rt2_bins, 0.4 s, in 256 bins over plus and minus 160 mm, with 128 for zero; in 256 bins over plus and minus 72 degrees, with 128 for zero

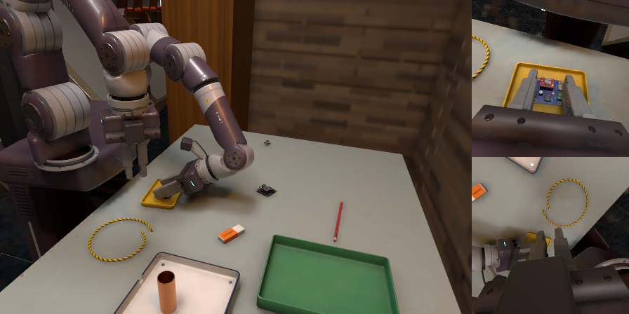R 250 -262 166, -3 2 -100, -86 -51 1, 16. L 244 -102 23, -86 2 -50, 4 100 -3, 41. Base. Camera 498 -794 484, -9 89 -45, 99 12 4

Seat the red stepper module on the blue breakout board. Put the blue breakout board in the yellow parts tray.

0 128 128 128 128 128 128 212 128 128 128 128 128 128 103 128 128 128
